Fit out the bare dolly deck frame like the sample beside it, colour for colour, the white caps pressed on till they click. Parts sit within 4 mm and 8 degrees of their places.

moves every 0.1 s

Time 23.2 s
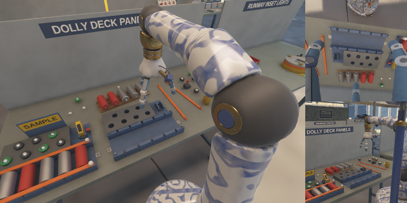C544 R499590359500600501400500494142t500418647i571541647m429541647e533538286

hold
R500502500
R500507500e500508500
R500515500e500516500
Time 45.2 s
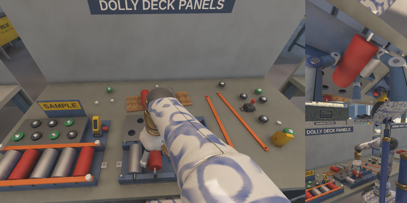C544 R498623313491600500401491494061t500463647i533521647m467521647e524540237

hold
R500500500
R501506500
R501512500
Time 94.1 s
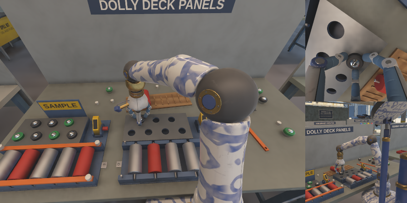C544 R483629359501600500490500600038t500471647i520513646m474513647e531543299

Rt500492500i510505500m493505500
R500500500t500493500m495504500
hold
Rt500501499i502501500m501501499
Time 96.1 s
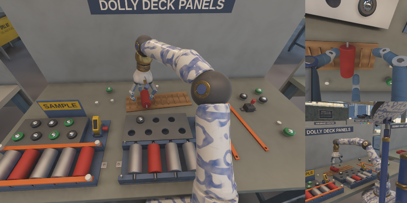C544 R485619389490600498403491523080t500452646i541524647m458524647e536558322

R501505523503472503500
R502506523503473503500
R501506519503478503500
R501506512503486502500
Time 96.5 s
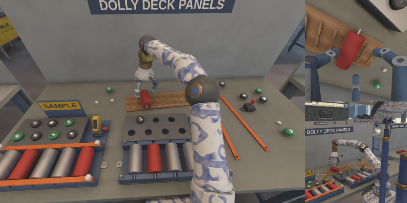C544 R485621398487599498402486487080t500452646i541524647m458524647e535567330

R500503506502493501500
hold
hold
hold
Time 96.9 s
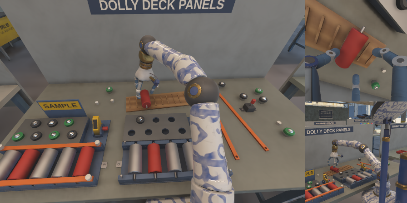C544 R485622399486599498402486483080t500452646i541524647m458524647e534568331

R501507499
R501515498
R500519498
R500520499
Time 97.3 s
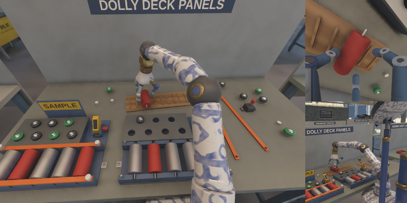C544 R485628399486599498402486483080t500452646i541524647m458524647e536568331

R500519499
R500515499
R500509500
R500504500
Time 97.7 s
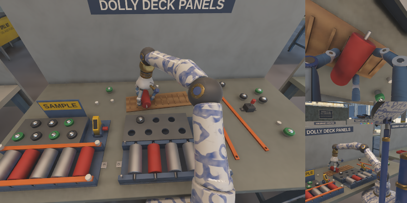C544 R485634399486599498402486483080t500452646i541524647m458524647e537569331

hold
hold
hold
Rt500511500i493496500m508496500
hold
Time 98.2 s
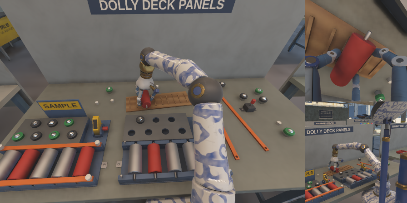C544 R485634399486599498402486483072t500457647i538522647m462522647e537569331

Rt500510500i493496500m508496500
R500500500t500511500i494497500
Rt500512499i493495500m506496500
Rt500514498i493494499m507494499
Rt500516496i492491498m507492498
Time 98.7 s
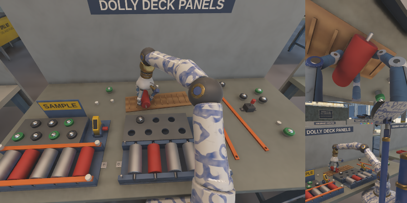C544 R485634399486599498402486483064t500461648i535522647m466522647e537569331

Rt500517496i493490498m507491498
Rt500517495i494489498m507489498
Ri494488498m506488498
hold
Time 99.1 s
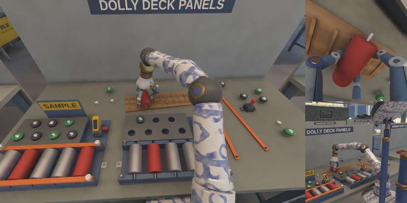C544 R485634399486599498402486483063t500462648i535522647m466521647e537569331

hold
R500492500
R500484500
R500478500
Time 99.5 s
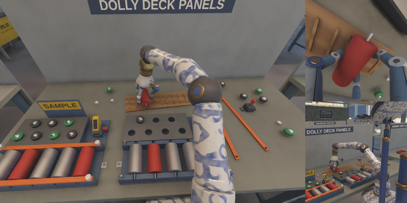C544 R485631399486599498402486483063t500462648i535521647m466521647e537568331

R501476499
R504478494500500499500
R509481488
R518484478500501500500e521479481
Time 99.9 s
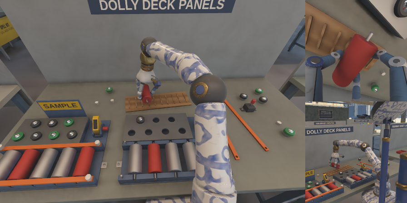C544 R488621395487599498402487483063t500462648i535522647m466521647e538565328

R527487468500502500500
R531488462
R532490459499501499500
R533492459
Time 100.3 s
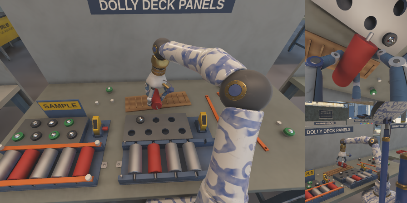C544 R500618381487599499402487486063t500462648i535521647m466521647e549551312

R533492459499501499500
R533493459499502499500
R533494458
R534496458499501499500
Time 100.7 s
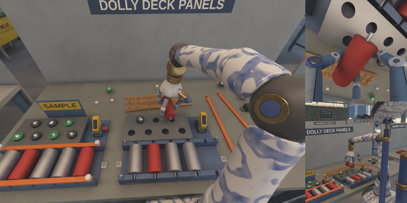C544 R516616361488599499401488488063t500462648i535521647m466521647e550540289

R533497458499501499500
R533498459499501499500
R533500459499502498500
R532500459
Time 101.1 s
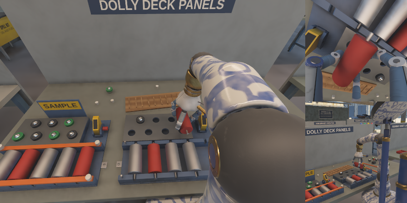C544 R530616344490600499401490490063t500462648i535521647m466521647e526535268

R532500459500501499500
R533502459500501499500
R533503459499501499500
R531504461499501499500
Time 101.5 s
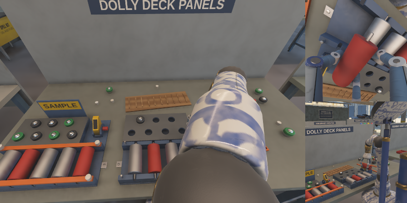C544 R544617326490600500401490492063t500462648i535521647m466521647e512539258

R528506464499501499500e485505492
R521507473
R514507483
R507507492499500499500
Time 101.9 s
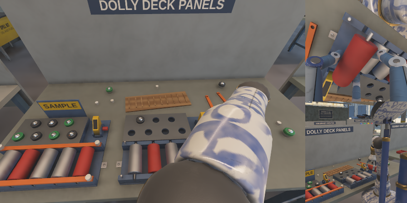C544 R552621316491600500401491493063t500462648i535521647m466521647e508540256

R502506498
R500502500500500499500
hold
R500499500
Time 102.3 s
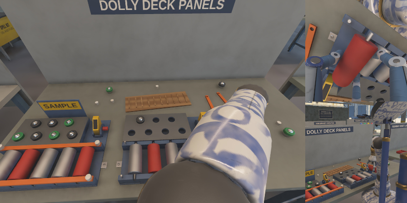C544 R552622316492600500401492493063t500462648i535521647m466521647e508540256

hold
hold
hold
R500506499
R500513499
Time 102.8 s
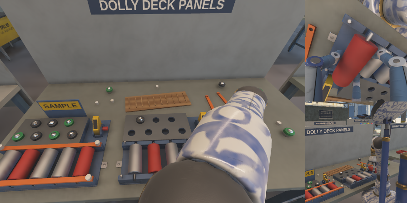C544 R552625316492600500401492493063t500462648i535521647m466521647e508540256

R500516499
R500515499
R500513500
R500511500e502499504
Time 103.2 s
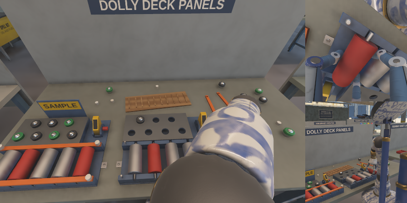C544 R552631316491600500401491493063t500462648i535521647m466521647e511539257

R500508500e501500504
R500506500
R500503500
hold
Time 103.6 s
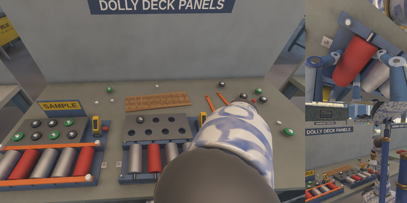C544 R552634316492600500401492493063t500462648i535521647m466521647e512538258

hold
R500500500t500513497i494493499m506493499
R500501500t500504499i498497500m502497500
Rt500499500i501500500m499500500
R500498500t500498500i501500500m499500500
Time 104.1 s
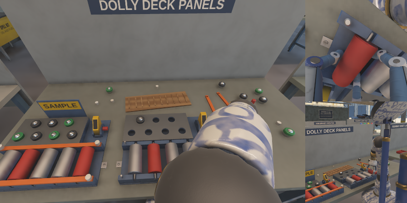C544 R552634316492600500401492493065t500460648i535522648m466522648e512538258

R500493500t500499500i502500500m498500500
R500486500t500498500i503501500m497501500
R500477500t500498500i504501500m496501500
R500472500t500498500i502501500m498501500
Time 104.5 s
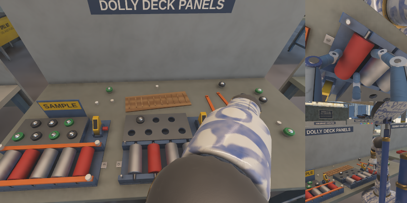C544 R552630316492600500401492493070t500458648i537523648m464522648e509539256

R501476500t500498499i499499499m500499499e491503498
R501483500t500500499
R500491500i499498499
hold
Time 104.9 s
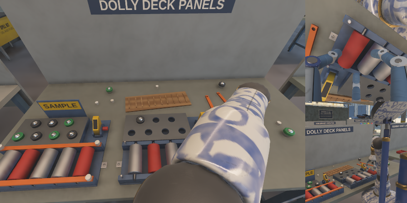C544 R552621316492600500401492493070t500457647i537522647m463522647e507540255

Ri500499500
hold
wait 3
R500501500
hold
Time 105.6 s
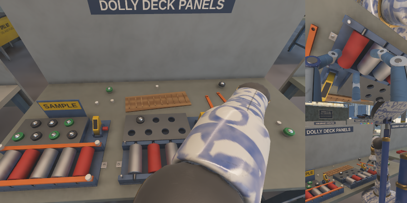C544 R552621316492600500401492493070t500457647i537521647m463522647e507540255

hold
hold
B500498500
B500491500
B500482500
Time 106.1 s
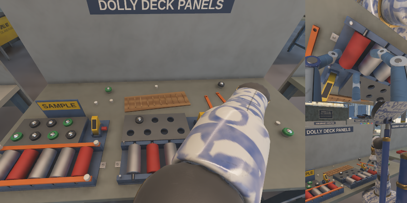C544 R552621316492600500401492493070t500457647i537521647m463522647e506540255

B500473500
B500464500
B499457499
B499451499
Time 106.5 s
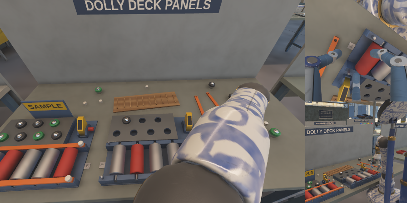C544 R552621316492600500401492493070t500457647i537521647m463522647e507540255

B500447500
B500444500
B500444499
B499444499
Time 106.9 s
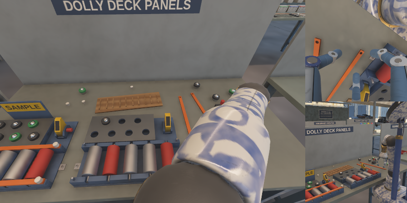C544 R552621316492600500401492493070t500457647i537521647m463522647e504540255

B500447500
B500450500
B500456500
B499463500
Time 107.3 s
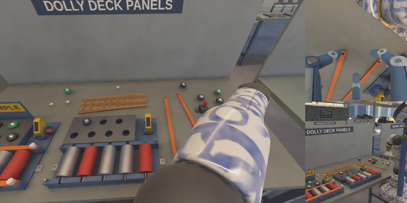C544 R552621316492600500401492493070t500457647i537521647m463522647e507540255

B500471500
B500480500
B500489500
R499499500
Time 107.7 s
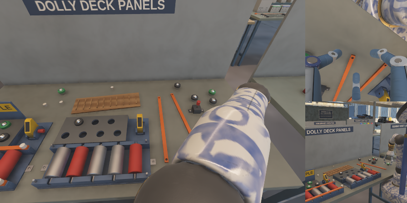C544 R552621316492600500401492493070t500457647i537521647m463522647e507540255

hold
hold
hold
hold
Re503499497
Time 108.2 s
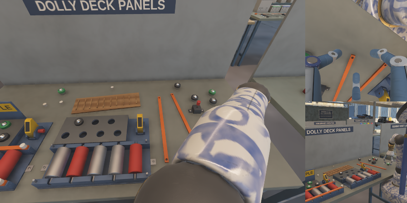C544 R552621316492600500401492493070t500457647i537521647m463522647e507540255

Re509498493
Re513497491
Re514497491
hold
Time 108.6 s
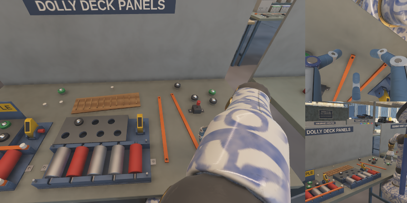C544 R552621316492600500401492493070t500457647i537521647m463522647e512539252

hold
hold
R505502505500503499500t500503500i498499500m502498500
R512504512499507499500t500505500i496498500m504497500
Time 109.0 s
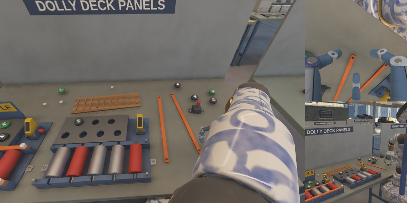C544 R553621317492600500400492495069t500458647i537521647m463521647e513539253

R524506521499513498500t500505500i496498500m504497500
R533506529499519497500t500505500i496498500m505497500
R538507533499521497500t500505500i496497500m505498500
R539508535499522497500t500505499i494497499m506497499
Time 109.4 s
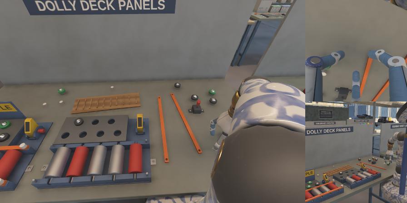C544 R566624328495600499402495520056t500464647i532518647m469518647e528535264

R539508535500522496500t500513496i484491495m516491495
R537507533500521496500t500503499i497498499m503498499
R528506525501516497500t500497501i503502501m496502501
R517505515501510498500
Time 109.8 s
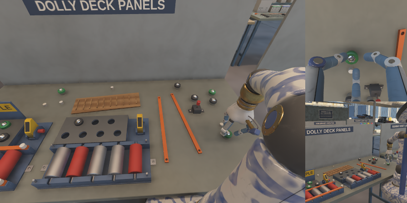C544 R581627341499600499412499547043t500470645i525515645m475514645e546536275

R508503507t500496501
Ri502501501
hold
hold
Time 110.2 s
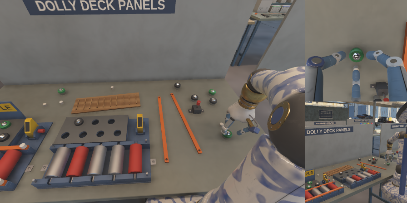C544 R583628343500600500414500551051t500466646i529517647m471517646e549537276

hold
R499508500500500499500t500502500i497498500m502499500
R498517500t500504500i495497500m504498500
R498518500t500504500
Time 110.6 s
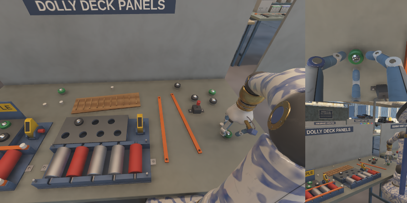C544 R583631344501600500414501551047t500468646i527516647m473516646e549537277

R499515500t500504500i495497500m504498500
R500509500t500504500i495497500m504498500
R500504500t500504500i495497500m504498500
R500501500t500504500i495497499m504498500
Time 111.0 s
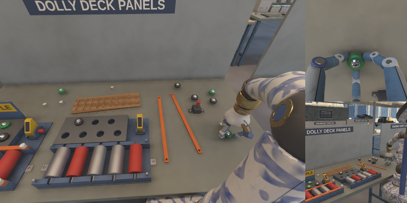C544 R583636344501600500414501551037t500472646i522513647m477514646e551537278

Rt500503499i495497498m504498499
Rt500509497i487493494m512493495
Rt500515493i480488489m520488490
Rt500517493i478487488m521487489
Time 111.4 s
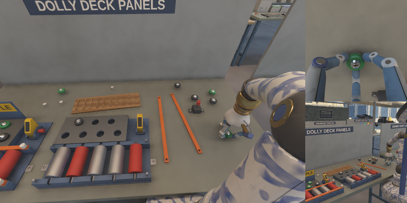C544 R583636344501600500414501551034t500474646i520512646m478513646e551537278

hold
R500499500i479488489
R500492500
R499485500i480488489m521488489
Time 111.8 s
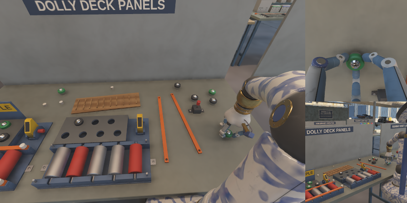C544 R582634343501600500414501550034t500474646i520512646m478513646e550537278

R491483500
R481482500
R464482499
R449483499
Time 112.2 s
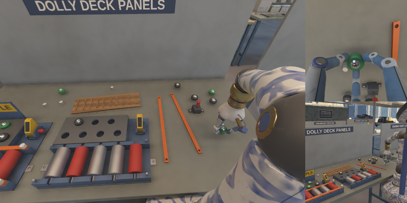C544 R574627343501600500414501550034t500474646i520512646m478513646e543536274

R441484498
R439485498
R439485499
R439486499
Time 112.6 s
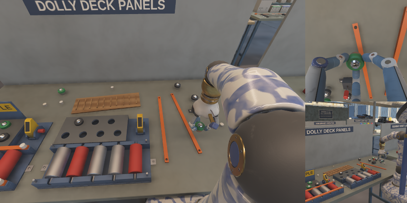C544 R544620342501600500414501551034t500474646i520512646m478513646e531535266

R439487499e481501489
R438487499
R438488499500501501500
R439490499
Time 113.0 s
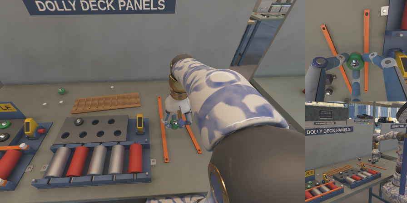C544 R518615341502600500414501551034t500474646i520512646m478513646e525536262

R439491499
R438492499
R438495499
R438497500
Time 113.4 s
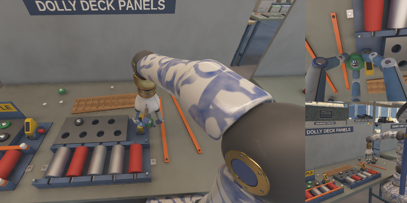C544 R491613340502600500414502551034t500474646i520512646m478513646e530535270

R438500500
R437503500
R437508499
R437512499e477523553
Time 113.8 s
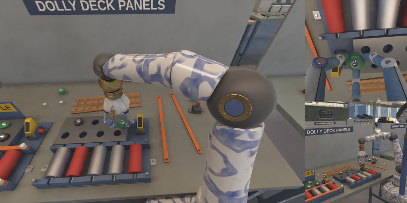C544 R465615340501600500414501551034t500474646i520512646m478513646e534541295

R438514499
R442515499500500501500
R456515499
R472513500
